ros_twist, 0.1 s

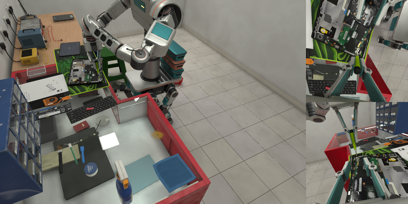R 521 111 898, 10 95 -30, 99 -10 3, 42. L 531 247 929, 0 0 -100, -100 3 0, 13. Camera 670 1339 1595, -33 -65 -68, -90 43 3

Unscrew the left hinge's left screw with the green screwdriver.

right_twist: {linear: {x: 0.000, y: 0.000, z: 0.000}, angular: {x: 0.00, y: 0.00, z: 0.00}}
right_gripper: {position: 0.042}
left_twist: {linear: {x: 0.011, y: 0.008, z: -0.010}, angular: {x: 0.00, y: 0.00, z: 0.00}}
left_gripper: {position: 0.000}
